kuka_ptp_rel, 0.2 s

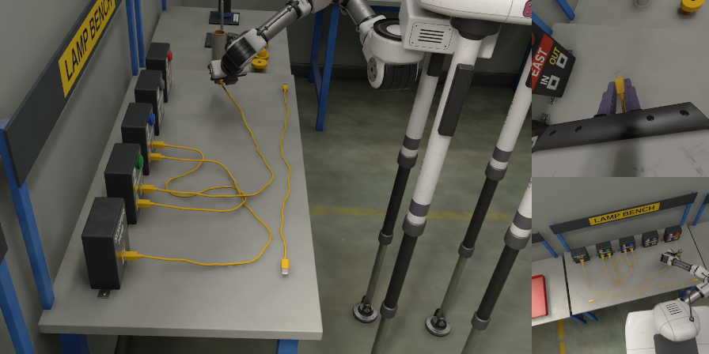R joints 69 108 -109 121 53 -82 -62, 727 -229 71, 38 -60 -71, -85 -53 0, 15. Torso joints 648. Base. Camera 406 1341 899, 8 -80 -60, -99 -14 6

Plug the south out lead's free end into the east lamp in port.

PTP_REL {A1 3.91, A2 0.46, A3 1.40, A4 1.29, A5 -3.23, A6 9.31, A7 -10.54}
GRIP(0.0)
